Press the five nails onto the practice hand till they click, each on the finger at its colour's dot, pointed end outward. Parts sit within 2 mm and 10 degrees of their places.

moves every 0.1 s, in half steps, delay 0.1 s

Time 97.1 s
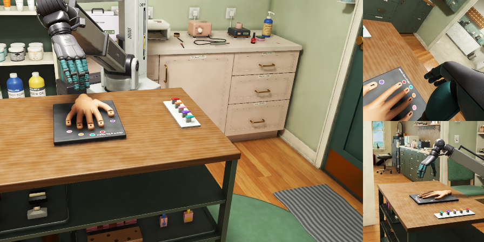C525 R428591500500600500563500422093t515490622i521603619m504605623r487605619l472601598e412551541

R502534500e500534502
R502526500e498528500
R502514500
hold
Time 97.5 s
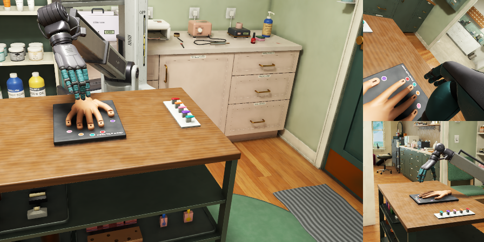C525 R428597500500600500563500422093t515490622i521603619m504605623r487605619l472601598e412559541

hold
hold
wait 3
Ri501500500r500493502l500499501
Ri502500500m501500500r500469502l501484506
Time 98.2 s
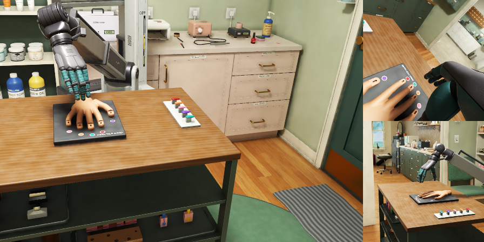C525 R428597500500600500563500422093t515490622i521603619m504605623r487605619l472601598e412559541

Rm502500500r502440484l505455503
Rm502500500r503438461l508440484
Ri501500500r501461458l508453470
Rr501488478l505477474
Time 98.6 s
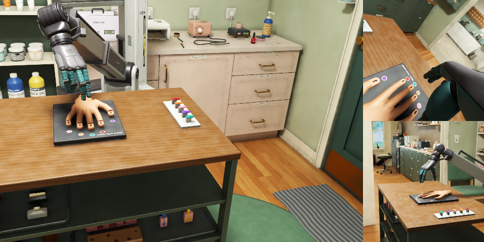C525 R428597500500600500563500422093t515490622i523603619m506605623r489545606l476557601e412559541

Rr501498492l503492484
Rr501499497l502498496
R508500500500502500500t500504500i500497501m500497500r501499496l502499495
R519500505500504500500t500507500i500494502m500493500
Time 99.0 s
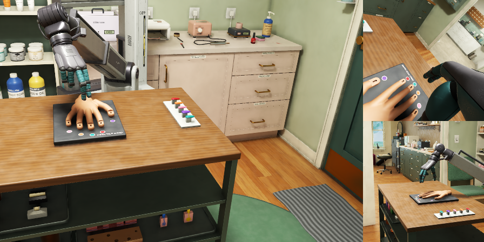C525 R428597500500600500563500422093t515490622i524603619m506605623r491532581l481533574e412559541

R535502512500506500500t500510500i500492503m500490500
R548502515500508500500t500510500i500492502m500489500
R558500517500508500500t500511500i500491502m500489500
R567500520500508500500t500511500i500490501m500489500
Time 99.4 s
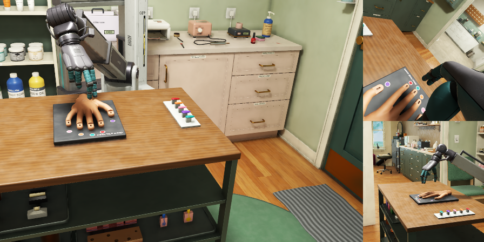C525 R434597502500600500559500419080t515500622i524595622m506595623r492532578l481533571e418560544

R570502523500508500500t500510500i500490501m500489500
R570502523500508500500t500507500i500490500m500489500
R569502522500508500500t500506500i500490500m500489500
R569504522500508500500t500505500i500489500m500489500
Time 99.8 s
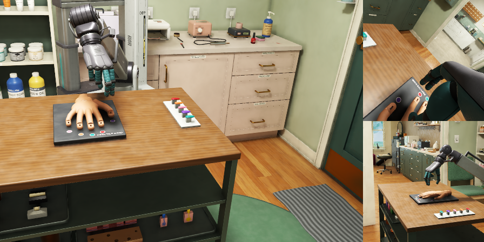C525 R448598507500600500554500416054t515513622i524582623m506581623r492532578l481533571e432560550

R570506523500508500500t500506500i500489500m500495500
R572506523500508500500t500507500i500495500m500495500
R569506522500508498500t500507500i500496500m500496500
R569506522500508498500t500507500
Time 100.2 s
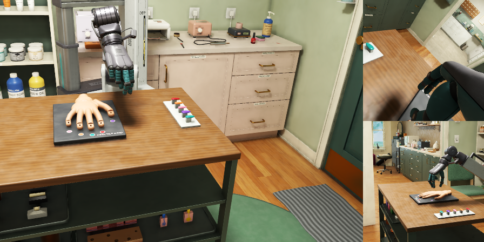C525 R465599513499600500548500412034t515521622i524570623m506570623r492532578l481533571e449562557

R570508523500508500500t500504500i500498500
R569508522500508500500t500502499i500498499m500499499
R567510522500508500500t500502500i500499500m501500500
R567512522500508500500
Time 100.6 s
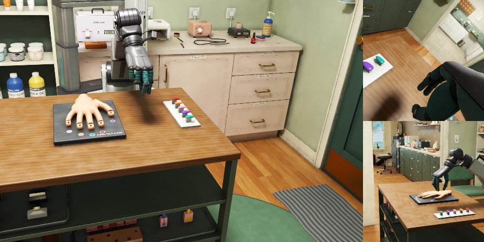C525 R478600517500600500543500410027t515526622i524567623m506567623r492532578l481533571e459563562

R567514522500508500500i500501500
R567516522502508498500
R563518521502508498500m499500500
R554520516500508500500
